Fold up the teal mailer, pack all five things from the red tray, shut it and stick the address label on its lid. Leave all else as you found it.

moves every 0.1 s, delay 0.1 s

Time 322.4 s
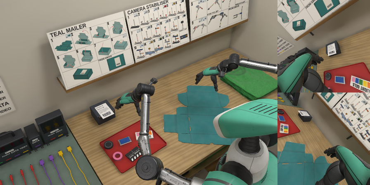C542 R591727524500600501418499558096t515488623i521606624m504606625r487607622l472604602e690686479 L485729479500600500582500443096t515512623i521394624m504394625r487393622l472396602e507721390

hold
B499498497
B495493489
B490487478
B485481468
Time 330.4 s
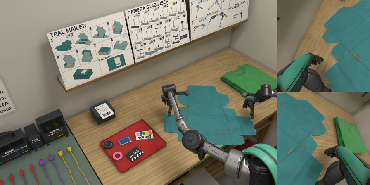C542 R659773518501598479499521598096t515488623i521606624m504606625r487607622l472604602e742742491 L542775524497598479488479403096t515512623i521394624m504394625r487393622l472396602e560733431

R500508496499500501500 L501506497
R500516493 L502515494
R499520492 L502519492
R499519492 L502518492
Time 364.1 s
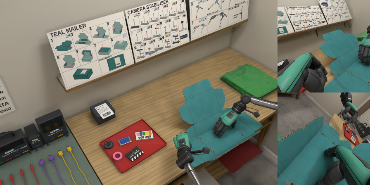C542 R623788493499600502416500447096t515488623i521606624m504606625r487607622l472604602e717738472 L559770460532581549525543413000t521457582i517450624m506456574r490460566l478461560e579739336

L486521538502496493500
L487521538503496493500t500499499i500500501
L493524536502497494500i500500501
L504529530501498496500i500502500
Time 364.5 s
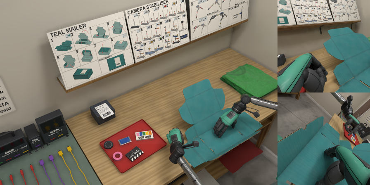C542 R623788493499600502415500447096t515488623i521606624m504606625r487607622l472604602e717738472 L553778477539575554534543416000t521456581i517450625m506456574r490460566l478461560e582746356

L514526524501498498500i500502499
Rm502496501 L522515518
L523502507499499501500
L518491493498500503500
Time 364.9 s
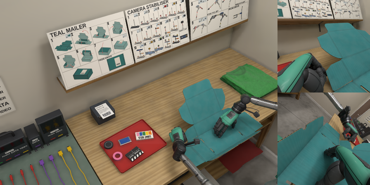C542 R623789493499600501416500446096t515488623i521606624m504607625r487607622l472604602e717738472 L560786486540573555536543417000t521456580i518454624m506456574r490460566l478461560e588749368

L515485483498501505500
Rm502496502 L517484481498502507500
L520485484497502508500e488490472
L525487489497503509500i500497501
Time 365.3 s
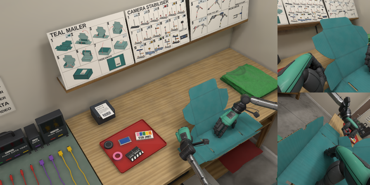C542 R623789493499600502416500446096t515488623i521606624m504606625r487607622l472604602e717738472 L567781479534578552531543415000t521456580i518454624m506456574r490460566l478461560e585749357

L528489495497504509500
L529493502497505507500i499497501
L528496508498505506500i499496501
L528500513499505506500
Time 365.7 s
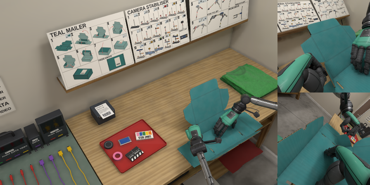C542 R623788493499600502416500446096t515488623i521606624m504606625r487607622l472604602e717738472 L579777478527584547521542412000t521456580i517453624m506456574r490460566l478461560e583746351

L524504518499504506500
L519506523499504506500i499496501
L514508525499503505500
L510511526
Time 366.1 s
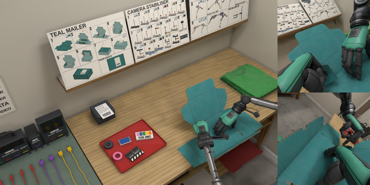C542 R623788493499600502416500446096t515488623i521606624m504606625r487607622l472604602e717738472 L588779486522587544512543410000t521456580i517453624m506456574r490460566l478461560e586749358

L503508513i499495501
L493495487501499498500
L482487467501498496500
L470488464501498495500i499495501
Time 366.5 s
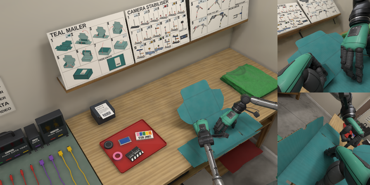C542 R623789493499600501416500446096t515488623i521606624m504607625r487607622l472604602e717738472 L588779486522587544512543410000t521456580i517452624m506456574r490460566l478461560e587749362

L467492471501503496500i499497501
L471493479502512502500i500499501
L477492485502519508500i500501500
L483493486503521510500
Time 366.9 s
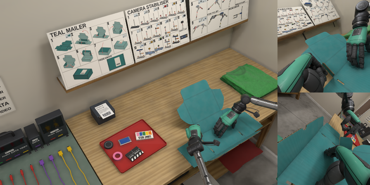C542 R623788493499600502416500446096t515488623i521606624m504606625r487607622l472604602e717738472 L576775475527586544503545411000t521456580i517451625m506456574r490460566l478461560e579743351

L489496482504520511500i500501500
L495501475506519513500
Rm503497501 L499506469508517514500
L502509466509516514500
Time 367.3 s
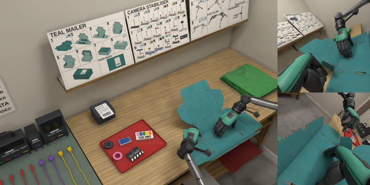C542 R623788493499600501416500446096t515488623i521606624m504606625r487607622l472604602e717738472 L572774466523587543469549418000t521456580i517452624m506456574r490460566l478461560e578741349

L506510463510516514500
L511510461512516513500
L515511460513516511500
L518512458513516510500
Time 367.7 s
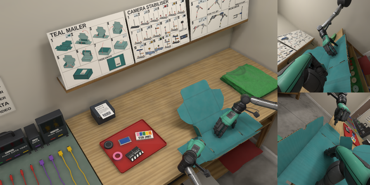C542 R623789493499600501416500446096t515488623i521606624m504606625r487607622l472604602e717738472 L575778450517583553442552437000t521456580i517453624m506456574r490460566l478461560e581742337

L522512459511513508500
L527513461507509505500
Rm502497502 L525511470
L514506485500502500500
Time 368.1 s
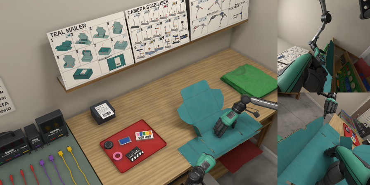C542 R623789493499600502416500446096t515488623i521606624m504606625r487607622l472604602e717738472 L585782433518577562428553455000t521456580i517453624m506456574r490460566l478461560e589742323

hold
hold
hold
hold
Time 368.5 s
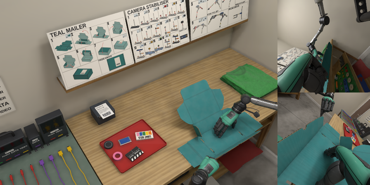C542 R623788493499600501416500446096t515488623i521606624m504607625r487607622l472604602e717738472 L587783431519577561428553456000t521456580i517453624m506456574r490460566l478461560e591742319

L510504508e499502503
L519506517e500505507
Rm503497501 L514501521
L502494522
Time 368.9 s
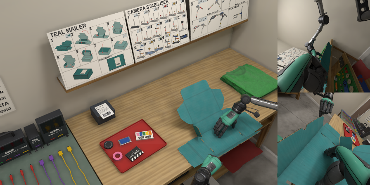C542 R623788493499600502416500446096t515488623i521606624m504606625r487607622l472604602e717738472 L592785435519577561428553456000t521456580i517453624m506456574r490460566l478461560e591743321

L492490523
L488488525
L491487528
L497488529
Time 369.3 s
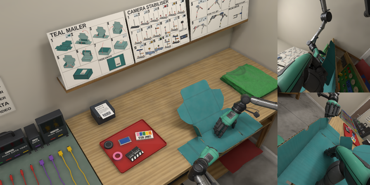C542 R623788493499600502416500446096t515488623i521606624m504606625r487607622l472604602e717738472 L589781445519577561428553456000t521456580i517453624m506456574r490460566l478461560e588745329

L506490528i500498501
L514493527
L521497523
L526501519i499497501
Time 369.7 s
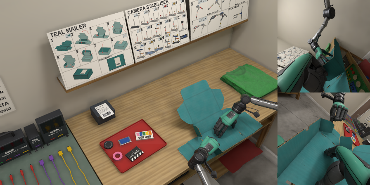C542 R623788493499600502416500446096t515488623i521606624m504606625r487607622l472604602e717738472 L593777457519577561428553456000t521456580i518453624m506456574r490460566l478461560e586747339

L529505512e505505504
L531506506e506504499
L530510498e508505494
L524510495e508504492
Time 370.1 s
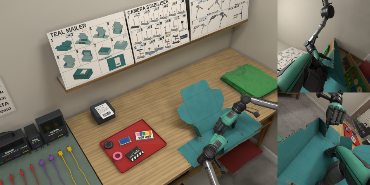C542 R623788493499600502416500446096t515488623i521606624m504607625r487607622l472604602e717738472 L605779462519577561428553456000t521456580i517451625m506456574r490460566l478461560e588750342

L499501499
Rm503496502 L472490503
L458488497
L457489487499500500500i500501500
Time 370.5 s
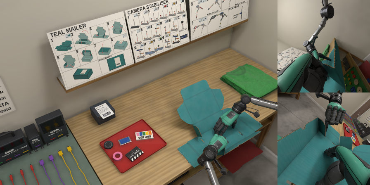C542 R623788493499600502416500447096t515488623i521606624m504607625r487607622l472604602e717738472 L602778461519577561428553456000t521456580i517451625m506456574r490460566l478461560e589750342

L461485481494501499500
Rm502496502 L464480479489502499500i500501500
L466476480487502499500
L467477480487500498500e478475496
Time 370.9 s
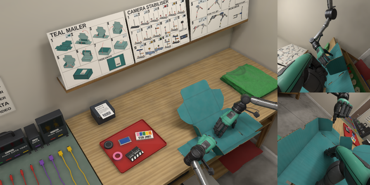C542 R623788493499600502415500447096t515488623i521606624m504606625r487607622l472604602e717738472 L585771452521583552427549452000t521456580i517451625m506456574r490460566l478461560e582743340

L472483477491494495500e487479484
L479492475496488492500e499486471
L487500476501484490500
L493505478505482490500
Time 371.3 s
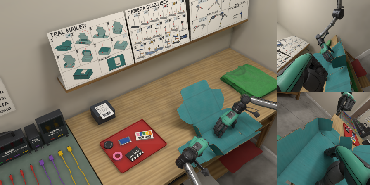C542 R623788493499600501416500446096t515488623i521606624m504606626r487607622l472604602e717738472 L574765442522586546438549439000t521456580i517453624m506456574r490460566l478461560e577735332

Rm502497501 L495508479506481490500
L496508481505482491500
L497505488503488495500
hold
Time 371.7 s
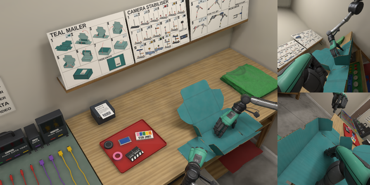C542 R623788493499600501416500446096t515488623i521606624m504606625r487607622l472604602e717738472 L572768434520579558463561430000t521456580i517453624m506456574r490460566l478461560e586736317

hold
hold
hold
Lt499500507i499491503m500500504r500500501
Lt498508529i499473505m499497521r500502513l500502505
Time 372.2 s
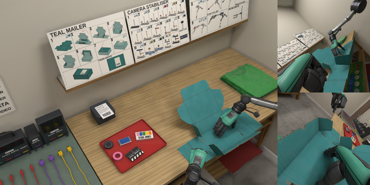C542 R623788493499600501416500446096t515488623i521606624m504606625r487607622l472604602e717738472 L572768434519579559465561429000t521456580i517453624m506456574r490460566l478461560e588737316

Lt495531543i500456503m498476542r498490539l500499526
Lt495550535i502452498m498452544r497453554l497475546
Lt496549516i505467496m499442529r496435541l493439539
Lt499528502i504481496r499450519l494437517
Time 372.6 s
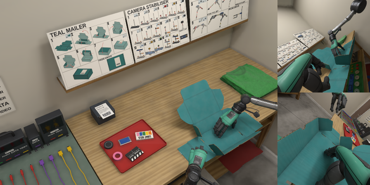C542 R623788493499600502416500446096t515488623i521606624m504606625r487607622l472604602e717738472 L572768434519579559465561429041t517481622i517413628m504437615r488451605l478461586e588737316

Lt500512499m500480501r501477501l498462499
Lt500505499m500493500r501489498l501488495
Ll500493496
hold
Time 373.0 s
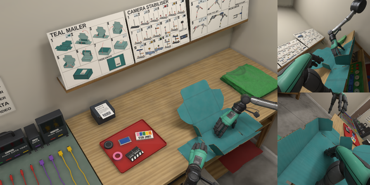C542 R623788493499600502416500446096t515488623i521606624m504606625r487607622l472604602e717738472 L572768434519579559465561430096t516510623i521396625m504395625r488399623l472402605e588737316

hold
L501508500502498499500t500495502i500505501m500506500r500506500l500504502
L503515500503497498500t500489502i500511501m500511500r500511500l501508505
L504518499504496497500t500487501i500511500m500511499r500512500
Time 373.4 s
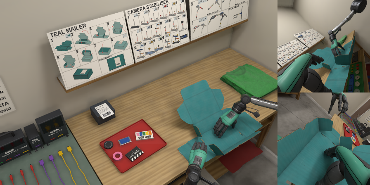C542 R623788493499600502416500446096t515488623i521606624m504606625r487607622l472604602e717738472 L572769434519578560466562430096t515512623i521397625m504395626r488395622l472396602e590738316

Rm503497501 L504519498504496498500t500488501m500511500r500512500
L503519498504496498500t500492500i500506499m500512500r500512500l500507503e517513501
L503519498504497498500i500511500m500512500r500512500l500510502e515512502
L503519500504497498500t499499498i500512500m500512500r500512500l500512502e514512504
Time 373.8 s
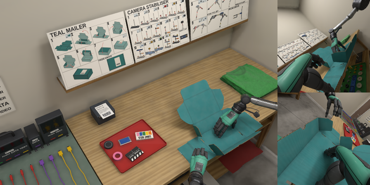C542 R623789493499600502416500446096t515488623i521606624m504607625r487607622l472604602e717738472 L574777433518573566472568432072t516496627i521409625m504409625r488411622l473406608e597744316

L502521502t500494499i500511500m500512500r500512500l500511500
L501520505501499499500t500490500i500512500m500512500r500512500l499511500
L501519507t500489500i500512500m500512500r500510500l500510500
L499514509t500489500i500505500m500505500r500505500l500505500
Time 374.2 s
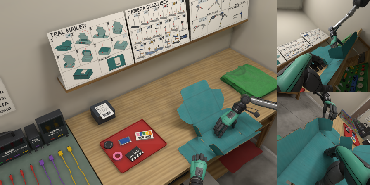C542 R623789493499600502416500446096t515488623i521606624m504607625r487607622l472604602e717738472 L575785434517570569475571434052t515491625i521424626m504425625r488426622l473421609e602749319

L496508511t500489500i500505500m500505500r500503500l500504500
L493504512t500489500m500502500l500503500
L492502511t500494499i500507499m500504499l500503500
L493502511t500498500i500501500m500501500
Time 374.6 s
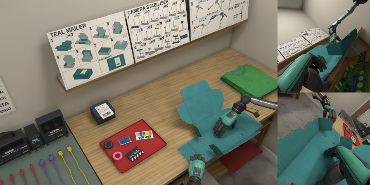C542 R623789493499600502416500446096t515488623i521606624m504607625r487607622l472604602e717738472 L574790438518570569476571434031t515478625i521432626m504432625r488432622l472428609e601752324

Rm502496502 L493500511t500498500
L495492506499501501500
L498483502497504502500t499497500
L500475502495510503500t498496499e474482497
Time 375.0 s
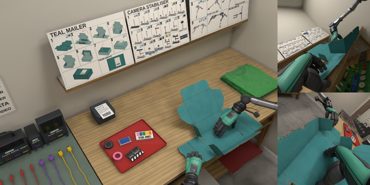C542 R623788493499600502416500446096t515488623i521606624m504606625r487607622l472604602e717738472 L571789442518571568475571434028t517476625i521433626m504433625r488432622l472430609e599752328

L502470503493514504500t497496499
Rm503496502 L504468505492516505500t498497499
L508468507491516505500
L514469509490515506500t500498500
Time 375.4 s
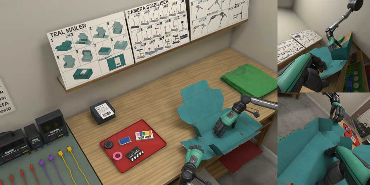C542 R623788493499600502416500446096t515488623i521606624m504606625r487607622l472604602e717738472 L572777443525578558459562434025t514473624i521433626m504433625r488432622l472430609e587744329

L519470511490514508500
L522472513491512508500
L525474515491511508500t501498500
L528477517491509509500
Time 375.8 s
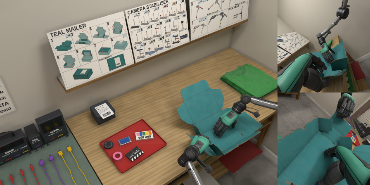C542 R623788493499600502416500446096t515488623i521606624m504606626r487607622l472604602e717738472 L580765447526588540439547436025t514473624i521433626m504433625r488432622l472430609e576736336

L531480519491507510500t502498500
L533485520492507509500
L535489521493506508500
Rm502497501 L535494522495504507500t501499499
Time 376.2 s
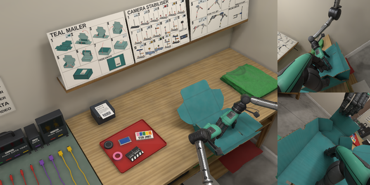C542 R623788493499600502416500446096t515488623i521606624m504606626r487607622l472604602e717738472 L593757454517595525426529439025t515473625i521433626m504433625r488432622l472430609e571733348

L531498519497503505500
L507500504500501501500
L480501488503498496500e496495479
L466502480505496493500
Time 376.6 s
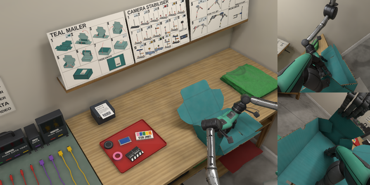C542 R623789493499600501416500446096t515488623i521606624m504607625r487607622l472604602e717738472 L603756460511598519421520442025t515473624i521433626m504433625r488432622l472430609e572734359

L464503479506495492500
L466503480506495492500
L468499482506495493500
L471489484505496495500t500501501
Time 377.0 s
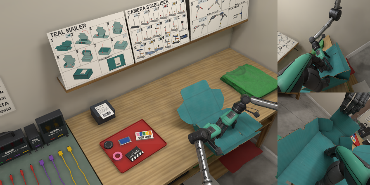C542 R623788493499600502416500446096t515488623i521606624m504606625r487607622l472604602e717738472 L589757451520594528428533439024t515473624i521433626m504433625r488432622l472430609e571732344

L476481486503497497500
L486486492
hold
L500500501
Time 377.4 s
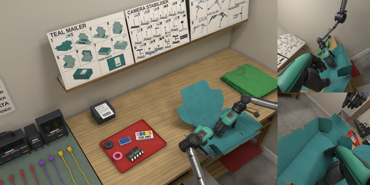C542 R623788493499600502416500446096t515488623i521606624m504606625r487607622l472604602e717738472 L579751446523591534433540437025t515474625i521433626m504433625r488432622l472430609e571729337

hold
R502504499 L500500500t500502500i500498500m500498500r500499500l500499500
R502487499501500496500 Lt500507500i500492500m500492500r500493500l500493500
R503468499500502497500 Lt500513500i500487500m500487500r500489500l500489500
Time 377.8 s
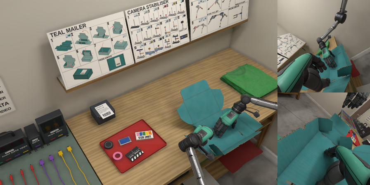C542 R623788493500600501416501446096t515488623i521606624m504607625r487607622l472604602e717738472 L579751446523591534433540437026t515474625i521433626m504433625r488432622l472430609e571728338

R507456504498506500500m499500500 Lt500517500i500484500m500485500r500485500l500483500
R516458506496510501500m498502499 Lt500518500i500483500m500483500r500483500l500484499
R525466510494514503500m498503499 Lt500518500i500483500m500482500r500483500l500485497
R531474513492517505500 Lr500487500l500491496
